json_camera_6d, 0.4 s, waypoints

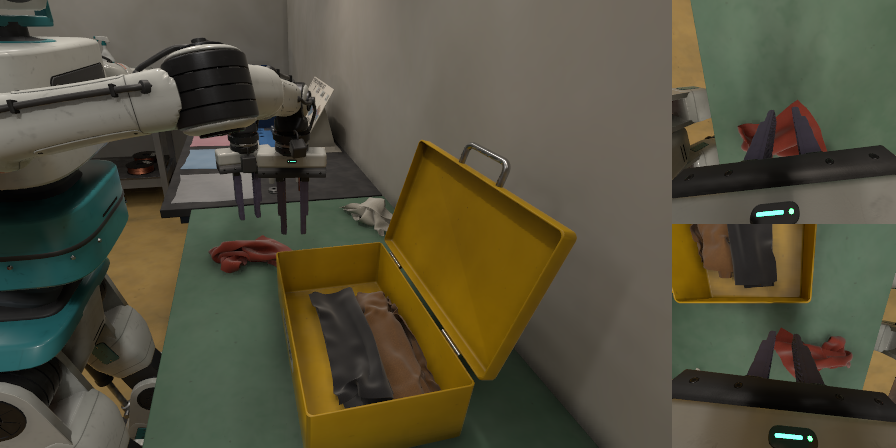R -89 6 815, -3 89 46, -100 1 -9, 28. L -217 -28 977, -3 89 46, 91 -17 38, 28. Base. Camera 511, 3 -89 -46
{"right": {"position": [-0.089, 0.006, 0.815], "rotation": [0.085, 0.465, -0.881, -0.996, 0.013, -0.089], "gripper": 0.028}, "left": {"position": [-0.217, -0.028, 0.977], "rotation": [-0.410, -0.434, 0.802, 0.911, -0.166, 0.376], "gripper": 0.028}, "base": [0.000, 0.000, 0.000]}

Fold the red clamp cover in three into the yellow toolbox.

{"right": {"position": [-0.081, 0.019, 0.815], "rotation": [-0.047, 0.463, -0.885, -0.998, -0.049, 0.027], "gripper": 0.028}, "left": {"position": [-0.194, -0.007, 0.985], "rotation": [-0.774, -0.314, 0.550, 0.633, -0.344, 0.694], "gripper": 0.029}, "base": [0.000, 0.000, 0.000]}
